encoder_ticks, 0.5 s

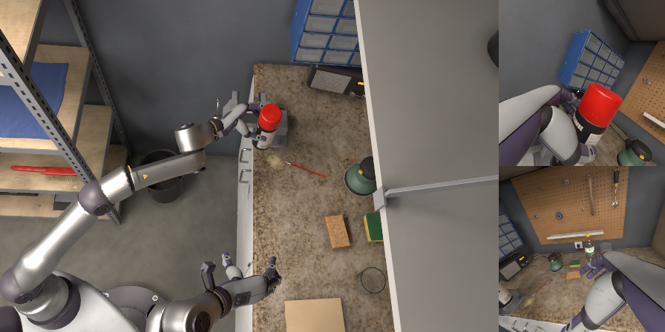R joints -34 -11 106 -59 62 117, 447 -260 1276, 56 39 -73, 53 -85 -5, 100, tips 17 -7 137, 28 109 138, 5 110 138, -17 110 134. L joints -22 55 49 -53 11 100, 819 -25 1168, 48 -75 -45, -87 -46 -17, 60, tips 15 -14 137, 26 -92 138, 5 -89 138, -15 -83 133. Camera 238 -304 2274, 37 19 -91, 64 -76 10
1662,1927,3257,1381,2754,3376,100,17,-7,137,28,109,138,5,110,138,-17,110,134,1796,2677,2608,1449,2168,3187,60,15,-14,137,26,-92,138,5,-89,138,-15,-83,133

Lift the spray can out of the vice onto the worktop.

1823,1997,3187,1486,2556,3181,100,17,-6,137,28,109,138,5,110,138,-18,110,134,1736,2654,2728,1577,2067,3056,45,21,-55,126,24,-66,134,5,-75,134,-15,-81,134
